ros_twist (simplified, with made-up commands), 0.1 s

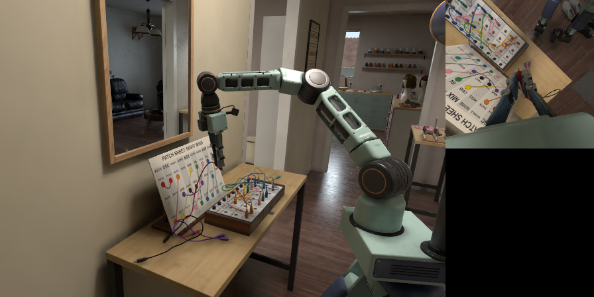R 526 -174 1100, -16 -12 -98, -57 82 -1, 10. Base. Camera 430 883 1450, 8 -96 -28, -100 -9 3

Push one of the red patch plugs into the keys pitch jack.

twist: {linear: {x: -0.062, y: -0.088, z: 0.108}, angular: {x: 0.24, y: -0.48, z: -0.47}}
gripper: {position: 0.000}
cmd_vel: {linear: {x: 0.000, y: 0.000}, angular: {z: 0.00}}
